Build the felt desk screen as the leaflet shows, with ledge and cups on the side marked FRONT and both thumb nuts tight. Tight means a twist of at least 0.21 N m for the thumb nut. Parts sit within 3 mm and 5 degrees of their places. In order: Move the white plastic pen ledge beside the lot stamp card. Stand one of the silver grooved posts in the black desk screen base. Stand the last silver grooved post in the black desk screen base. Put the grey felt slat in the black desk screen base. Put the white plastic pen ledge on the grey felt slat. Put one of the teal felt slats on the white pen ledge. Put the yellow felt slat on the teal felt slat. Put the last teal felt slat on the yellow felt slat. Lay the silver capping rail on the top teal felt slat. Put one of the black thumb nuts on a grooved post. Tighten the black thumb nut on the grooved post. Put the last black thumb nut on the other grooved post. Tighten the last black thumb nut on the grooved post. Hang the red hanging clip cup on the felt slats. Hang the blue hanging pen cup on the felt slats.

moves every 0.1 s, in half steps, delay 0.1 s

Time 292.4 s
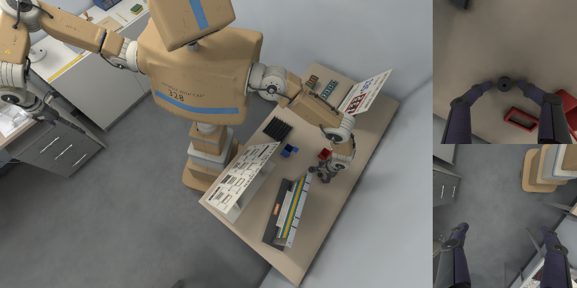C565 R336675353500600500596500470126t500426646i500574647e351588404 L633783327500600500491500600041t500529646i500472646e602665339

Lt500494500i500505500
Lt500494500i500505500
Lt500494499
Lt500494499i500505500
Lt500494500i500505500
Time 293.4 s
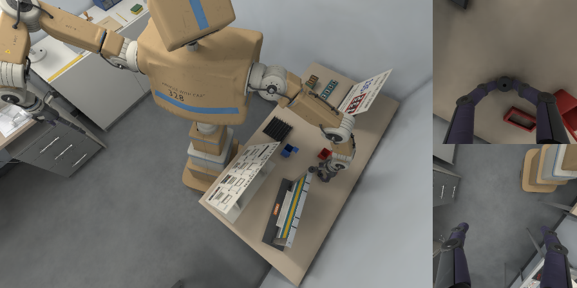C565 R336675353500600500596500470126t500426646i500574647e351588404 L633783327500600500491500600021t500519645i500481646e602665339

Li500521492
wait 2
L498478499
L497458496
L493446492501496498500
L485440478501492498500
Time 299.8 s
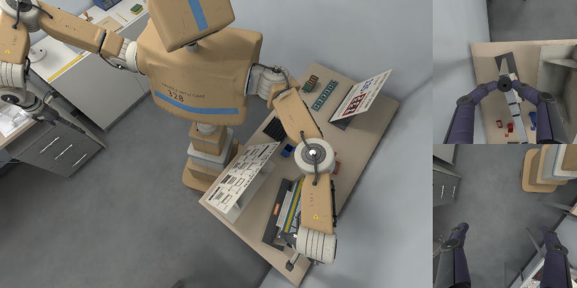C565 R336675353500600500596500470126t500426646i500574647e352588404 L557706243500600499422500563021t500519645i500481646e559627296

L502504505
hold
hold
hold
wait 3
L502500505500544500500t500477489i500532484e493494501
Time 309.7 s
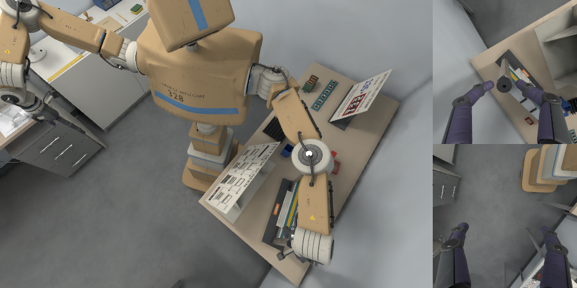C565 R336675353500600500596500470126t500426646i500574647e351588404 L557707242500600500458500591035t500526646i500474647e558627296

Lt500496500i500505500
Lt500497499i500504498
Lt500483494i500522491
Lt500471486i500539478
Lt500467482i500546470
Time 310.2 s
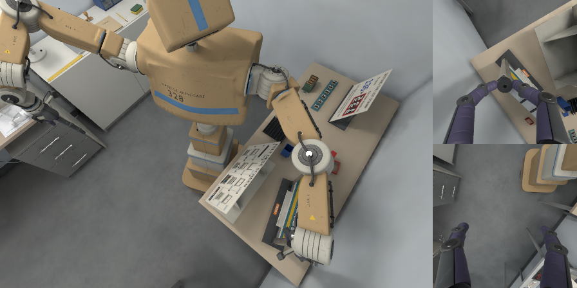C565 R336675353500600500596500470126t500426646i500574647e351588404 L557707242500600500458500591020t500518645i500481646e558627296

hold
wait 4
L501494507
hold
hold
hold
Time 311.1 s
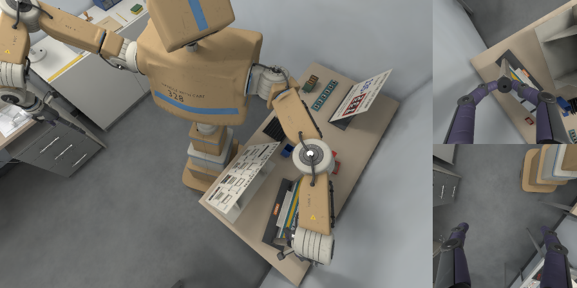C565 R336675353500600500596500470126t500426646i500574647e351588404 L558707242500600500458500591020t500518645i500482646e558626296

L501496507500544500500
L501496507500590500500
L501496507499608502500e507480504
L501496507499608502500
L501496507500612500500e500490500
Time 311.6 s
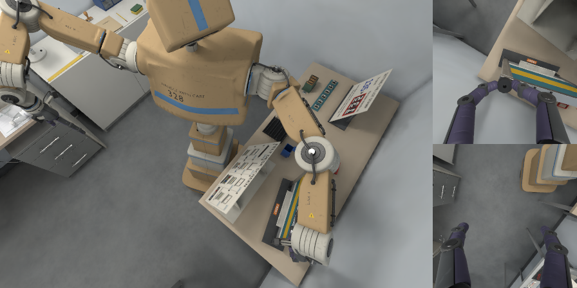C565 R336675353500600500596500470126t500426646i500574647e351588405 L558707243499600500528500596020t500518645i500482646e560623297

L501496507498610499500e494502499
L502496505498610499500
L502496505500608500500e490502497
L502496505500610500500e488506496
L500496504500610500500e491508495
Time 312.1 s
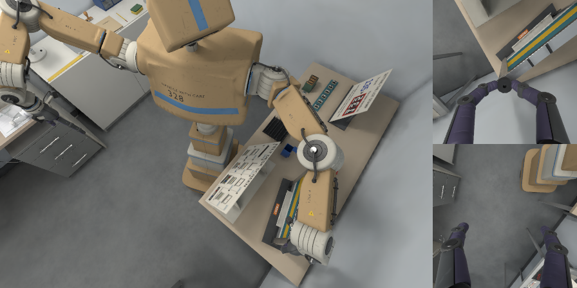C565 R336675353500600500596500470126t500426646i500574647e351588404 L558707243499600500597501526020t500518645i500482646e561622297

L500496504498608499500
L500496504498610499500e492502498
L502496505500612500500e491510495
L503496504500610500500
L501496503500612500500e491504495
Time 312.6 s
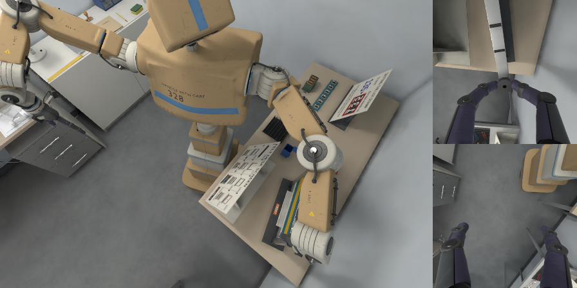C565 R336675353500600500596500470126t500426646i500574647e351588404 L558707243499600500580501440020t500518645i500482646e561622297

L500496504498610499500e490506497
L500496504498608499500
L500496504500612500500e488504496
L500496504500612500500e488506496
L501496503500608500500e491506495
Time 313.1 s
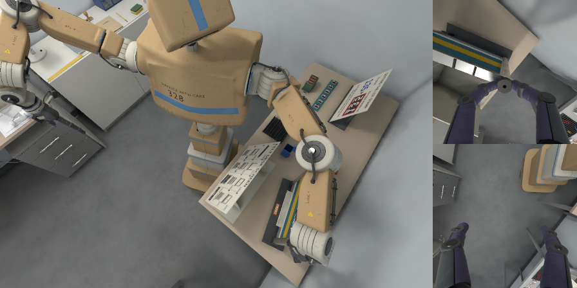C565 R336675353500600500596500470126t500426646i500574647e351588404 L558707242500600500480500402020t500518645i500482646e560623297

L501496503500610500500e493502496
L500496504497608501500e494506499
L500496504497610501500
L500496504500610500500e491506495
L500496504500610500500
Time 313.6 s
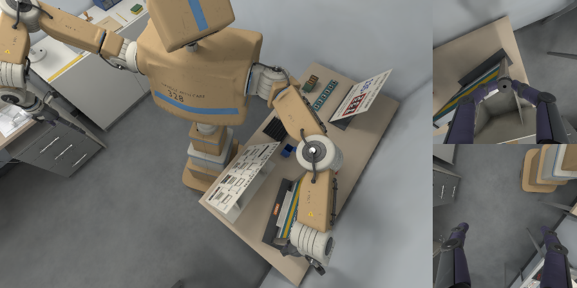C565 R336675353500600500596500470126t500426646i500574647e351588404 L558707242499600500406499465020t500518645i500482646e560623297

L500496504500602500500
L499496506500564500500
hold
hold
hold
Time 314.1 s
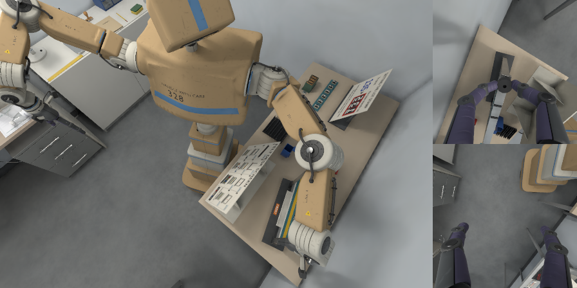C565 R336675353500600500596500470126t500426646i500574647e351588404 L558707242500600500401500513020t500518645i500482646e560621297

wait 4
Lt500483493i500526489
Lt500499500i500501500
Lt500502500i500498500
Lt500504500i500496500
L501496503t500506500i500494500
Lt500507500i500493500
Lt500505500i500496500
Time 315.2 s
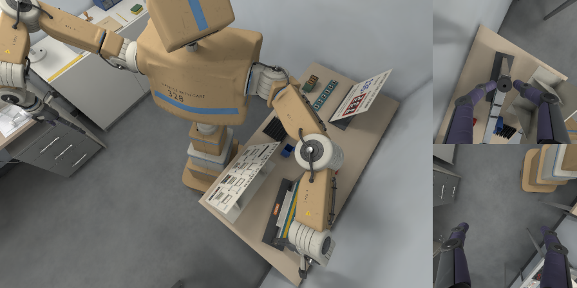C565 R336675353500600500596500470126t500426646i500574647e351588404 L558707242500600500401500513034t500525645i500475646e559621297

Li500498500
hold
Lt500500501
L502496505500476500500
L502494505500434500500
L500494504500402500500
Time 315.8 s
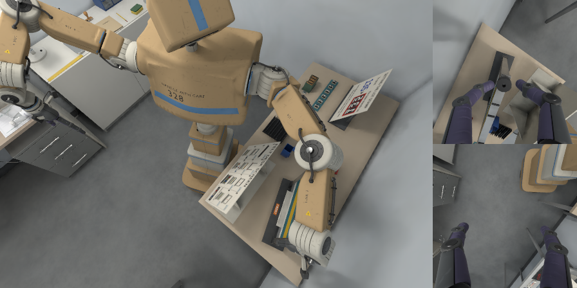C565 R336675353500600500596500470126t500426646i500574647e351588404 L558706242499600500400499492038t500528646i500473646e559622297

L500496504500392500500
L502498505500390500500
L502498505500390500500
L502498505500390500500e486514497
L501498507502390501500e490506497
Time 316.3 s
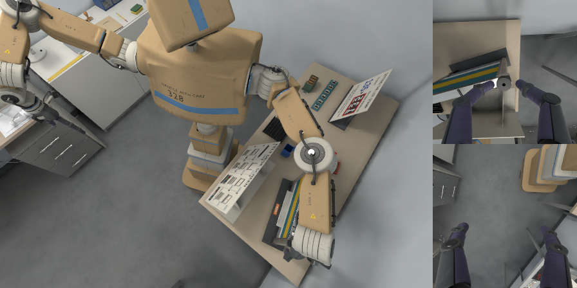C565 R336675353500600500596500470126t500426646i500574647e351588404 L558706242499600500454499411038t500528646i500473646e559626296

L499498506502390501500e492498498
L499496506500390500500
L502496505500392500500e494504499
L502498505502392501500e490502497
L500498504500392500500
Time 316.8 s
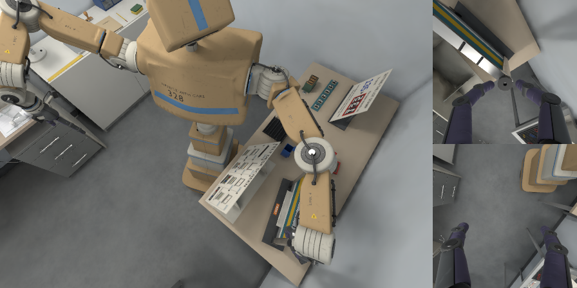C565 R336675353500600500596500470126t500426646i500574647e351588404 L558706242499600500541500409038t500528646i500473646e559625296

L500496504500390500500e492504498
L501498507502392501500e492502498
L501498507502392501500e490504497
L502498505500390500500e494502499
L502496505500392500500e494502499
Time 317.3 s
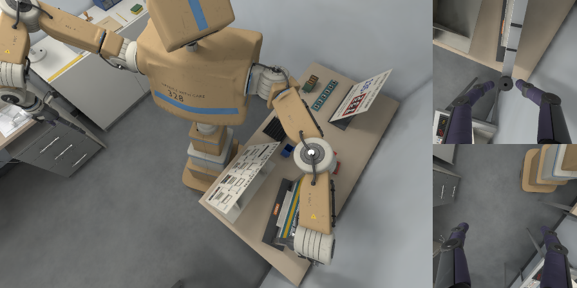C565 R336675353500600500596500470126t500426646i500574647e351588404 L558706242499600500599501488038t500528646i500473646e559625296

L502498505500392500500e494502499
L502498505502390501500e493502496
L499496506502392501500
L500496504500390500500e492502498
L502498505500392500500
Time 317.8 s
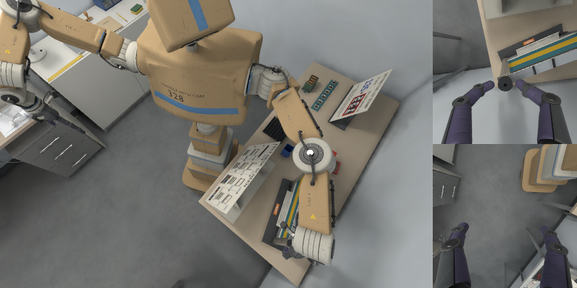C565 R336675353500600500596500470126t500426646i500574647e351588404 L558706242500600500555500584038t500528646i500473646e558625296

L501498507500394500500e496504498
L501500507500390500500e498502499
L502500505500390500500e494502499
L502500505500414500500
L500500504500458500500
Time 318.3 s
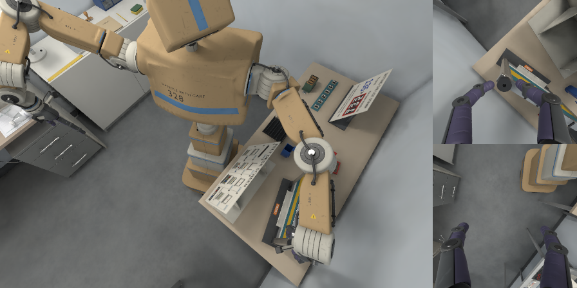C565 R336675353500600500596500470126t500426646i500574647e351588404 L558706243500600500470500596038t500528646i500473646e559625296

Le496498498
hold
hold
hold
hold
hold
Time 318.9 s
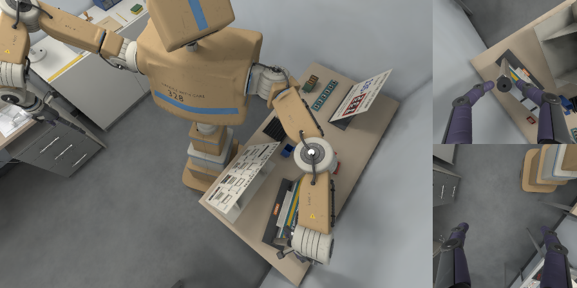C565 R336675353500600500596500470126t500426646i500574647e351588404 L558706243500600500461500592038t500528646i500473646e559625296

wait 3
L502498505
hold
hold
Lt500493500i500506500
Lt500496499i500504499
Lt500485495i500521493
Lt500495500i500504500
Lt500500501i500497501
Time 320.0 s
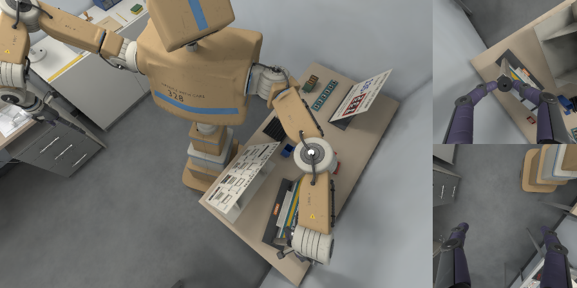C565 R336675353500600500596500470126t500426646i500574647e351588404 L558707242500600500461500592024t500520646i500480646e559625296

Lt500490497i500515495
Lt500477489i500535482
Lt500469482i500545471
Lt500470483i500543472
Lt500469483i500544472
hold
L500498504
hold
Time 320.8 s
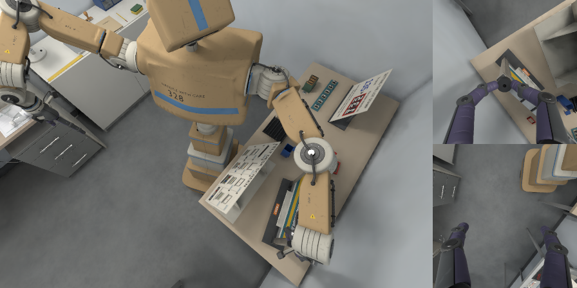C565 R336675353500600500596500470126t500426646i500574647e351588404 L558707242500600500461500592020t500518645i500481645e559625296

hold
L502498505499546502500
L502498505499590502500
L501498507500608500500
L501498507498610499500
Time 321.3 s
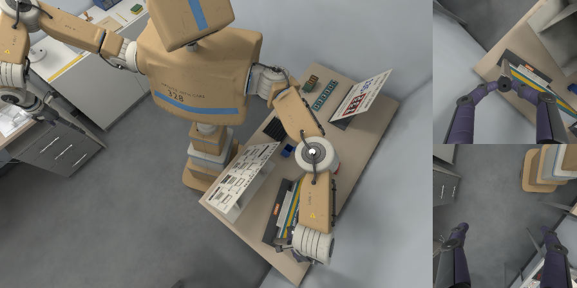C565 R336675353500600500596500470126t500426646i500574647e351588404 L558707242499600500501500600020t500518645i500481645e560623297

L502498505500612500500e496498498
L502498505500610500500
L500498504500610500500e488506496
L502498505498610499500e490512497
L502498505498608499500
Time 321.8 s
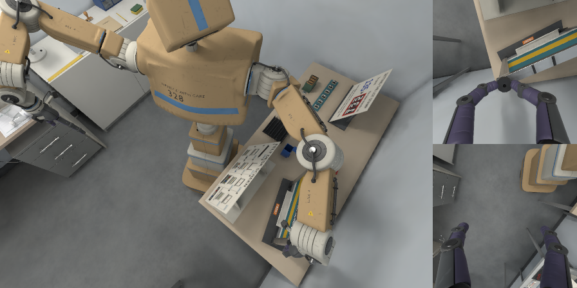C565 R336675353500600500596500470126t500426646i500574647e351588404 L558707243499600500586501551020t500518645i500481645e560623297

L503498504500610500500e490500497
L503498504500608500500e487506495
L500498504500610500500
L502498505498610499500e492506498
L502498505498612499500
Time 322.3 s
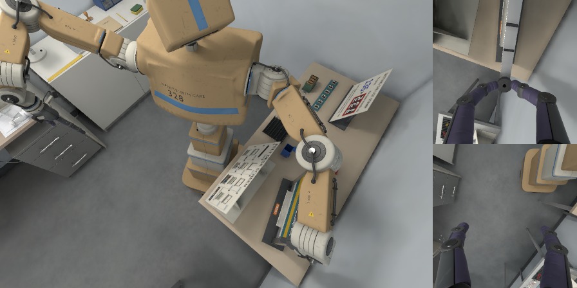C565 R336675353500600500596500470126t500426646i500574647e351588404 L558707243500600500588500453020t500518645i500481645e560622297

L503498504500608500500e493504496
L500498504500608500500e488506496
L500498504500610500500e491508495
L502498505498610499500e492506498
L503498504498610499500
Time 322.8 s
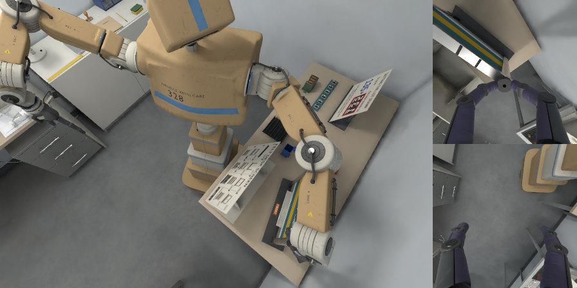C565 R336675353500600500596500470126t500426646i500574647e351588404 L558707242500600500506500400020t500518645i500481645e560623297

L500498504500610500500e490502497
L500498504500610500500e491510495
L500498504499610502500e493510496
L502498505500608500500
L502498505500610500500e495502497
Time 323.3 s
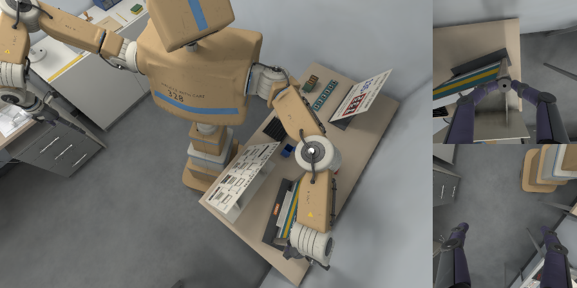C565 R336675353500600500596500470126t500426646i500574647e351588404 L558707242499600500418499442020t500518645i500482645e560622297

L500498504498608499500
L500498504499604502500
L502498505500564500500
hold
L500498504500504500500
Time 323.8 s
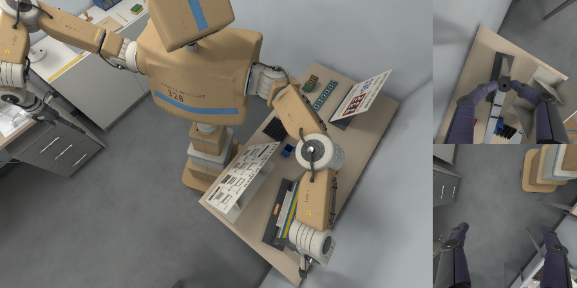C565 R336675353500600500596500470126t500426646i500574647e351588404 L558707242500600500402500518020t500518645i500481645e560620297

hold
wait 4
Lt500484493i500525489
Lt500501500i500501500
Lt500502500i500498500
Lt500504500i500496500
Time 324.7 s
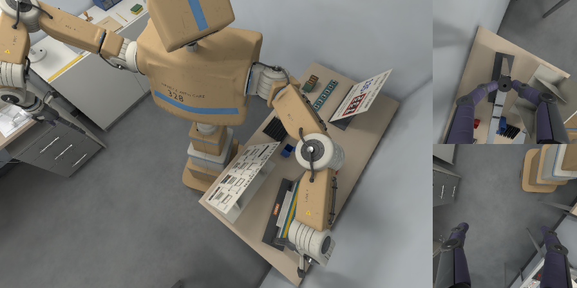C565 R336675353500600500596500470126t500426646i500574647e351588404 L558707243500600500402500518024t500520645i500480645e560620297

Lt500503500i500496500
hold
Lt500503500i500498500
Lt500503501i500497501
Lt500503501
Lt500502501
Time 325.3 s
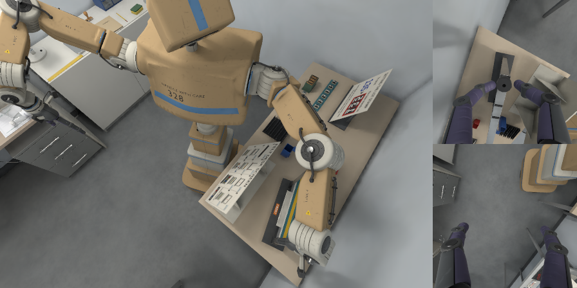C565 R336675353500600500596500470126t500426646i500574647e351588404 L558707243500600500402500518034t500526646i500475646e560620297

L503496504500476500500t500502500
L503494504500432500500i500499500
L501494503500402500500t500501500
L500496504500392500500
L500498504500392500500
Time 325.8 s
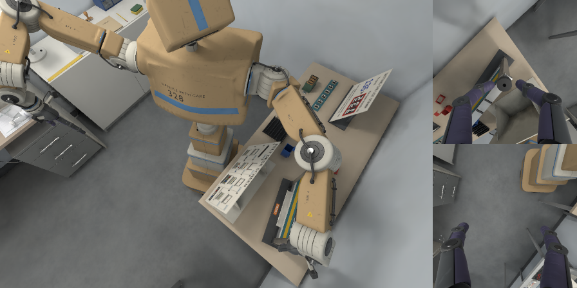C565 R336675353500600500596500470126t500426646i500574647e351588404 L558706242500600500405500467037t500528646i500474646e559622297

L502498505500388500500
L502498505500392500500
L501498507502392501500e488508496
L501498507502394501500e492500498
L501496507500390500500
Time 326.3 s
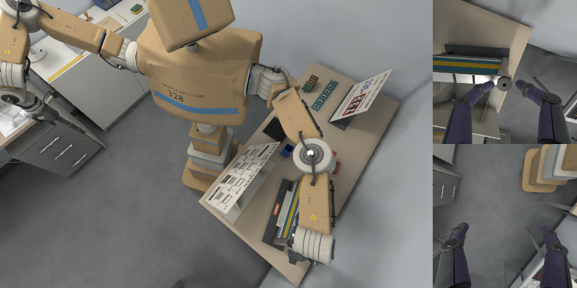C565 R336675353500600500596500470126t500426646i500574647e351588404 L558706242499600500488500401038t500528646i500473646e558626296

L500498504500390500500e495504497
L502498505502390501500e490502497
L501498507502392501500e494500499
L499498506500392500500
L500498504500392500500e491502500
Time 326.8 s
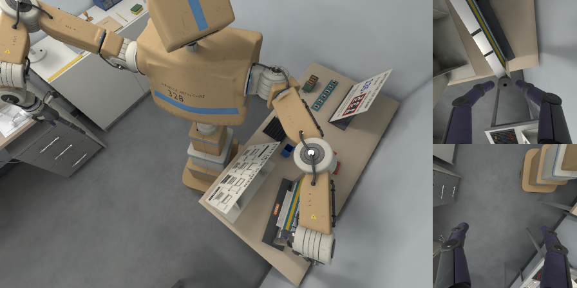C565 R336675353500600500596500470126t500426646i500574647e351588404 L558706242499600500578500437038t500528646i500473646e559626296

L502498505502392501500
L501496507500390500500e493502501
L501498507500392500500e496498503
L502498505500392500500e493498501
L502498505502392501500e490500497
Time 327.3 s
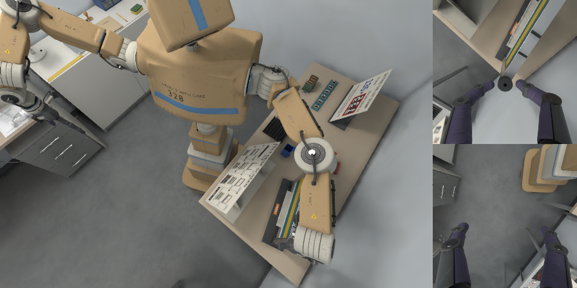C565 R336675353500600500596500470126t500426646i500574647e351588404 L558706242500600500595500532038t500528646i500473646e559625296

L500496504500390500500
L502496505500390500500e492506498
L502498505500392500500e496500498
L502498505500392500500
L500500504500390500500e490504497
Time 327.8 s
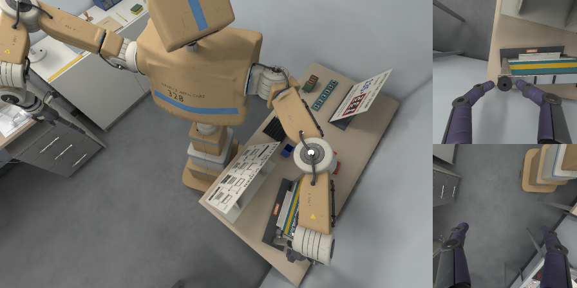C565 R336675353500600500596500470126t500426646i500574647e351588404 L558706242500600500523500597038t500528646i500473646e558626296

L499502506499392502500
L501500507499416502500e497506501
L503500506500458500500
L502500505500490500500
hold
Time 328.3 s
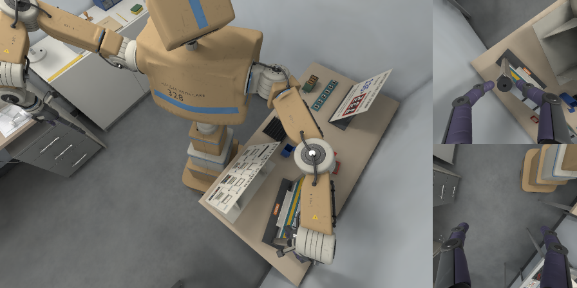C565 R336675353500600500596500470126t500426646i500574647e351587404 L558707243500600500465500594038t500528646i500473646e559626296

L500496504
L500496504
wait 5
Lt500489500i500511500
Lt500492498i500511497
Lt500497500i500503500
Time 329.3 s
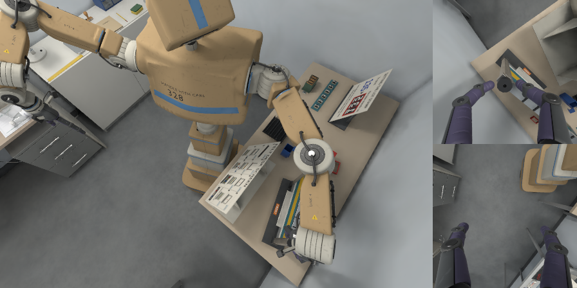C565 R336675353500600500596500470126t500426646i500574647e351587404 L558707242500600500465500594029t500523646i500477646e558626296

Lt500498499i500503499
Lt500484495i500521492
Lt500472487i500538479
Lt500467482i500545471
hold
hold
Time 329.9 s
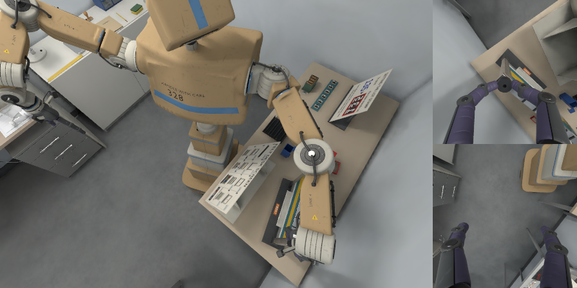C565 R336675353500600500596500470126t500426646i500574647e351587404 L558707242500600500465500594020t500518645i500482645e559626296

Lt500469483
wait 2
L501496507500544500500
L501496507500588500500
L501496507500608500500e501480503
L501496507500608500500
L501496507500608500500e496490500
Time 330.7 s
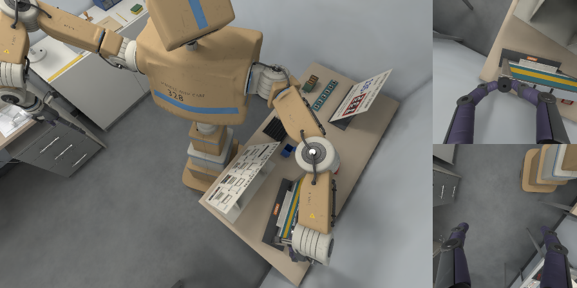C565 R336675353500600500596500470126t500426646i500574647e351587404 L558707243500600500535500594020t500518645i500481645e560623297

L502496505497608501500
L502496505499606502500e496504498
L502496505500608500500e487510495
L502498505498610499500
L502498505498608499500e492504498
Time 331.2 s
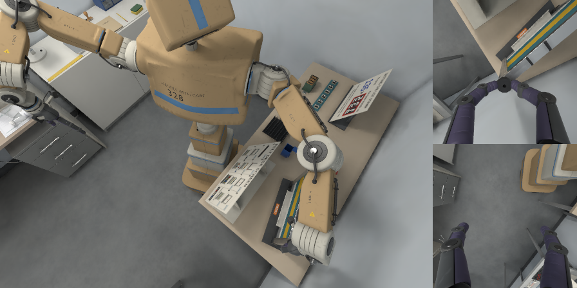C565 R336675353500600500596500470126t500426646i500574647e351587404 L558707243499600500598501520020t500518645i500481645e561622297

L502496505500606500500e489510494
L502496505500608500500
L502498505498610499500e492502498
L502496505498608499500e488512496
L502496505498608499500
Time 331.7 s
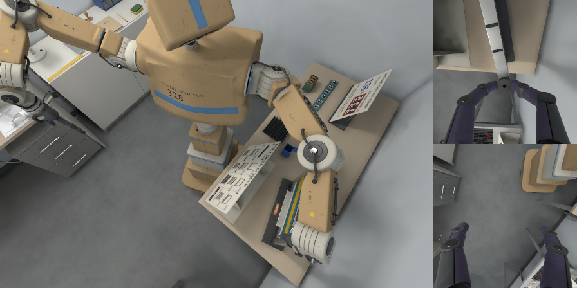C565 R336675353500600500596500470126t500426646i500574647e351587404 L558707243499600500571500430020t500518645i500482645e561623297

L500498504500608500500e488502496
L500498504500610500500e487506495
L500498504498608499500
L500496504498608499500e492504498
L502496505500608500500
